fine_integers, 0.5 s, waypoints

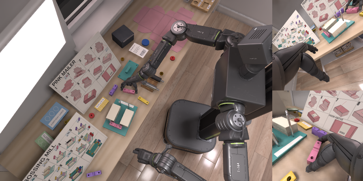R 575 39 19, 0 52 -85, 100 -1 0, 81, tips 13 -10 103, 20 89 104, 5 90 105, -8 34 56, -18 33 50. L 398 415 132, 0 0 -100, -99 15 0, 81, tips 13 10 103, 20 -88 104, 6 -89 105, -9 -34 56, -18 -33 50. Base. Camera 443 502 1178, 7 -38 -92, -97 -24 2
57494,3937,1928,-19168,-19043,-5399,8060,1290,-993,10308,1994,8891,10422,496,8959,10527,-803,3401,5569,-1824,3281,4968,39776,41462,13224,20529,-23768,24,8060,1274,996,10316,2037,-8842,10436,577,-8851,10547,-854,-3382,5551,-1766,-3263,4995,0,0,0

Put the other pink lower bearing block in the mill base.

57494,3940,1939,-19167,-19045,-5400,5850,1283,131,10491,1992,8170,10499,590,8384,10521,-804,3404,5582,-1812,3253,4895,39784,41450,13229,20527,-23767,24,8060,1279,973,10317,2027,-8785,10439,572,-8830,10545,-858,-3378,5555,-1804,-3263,4928,8,7,-5
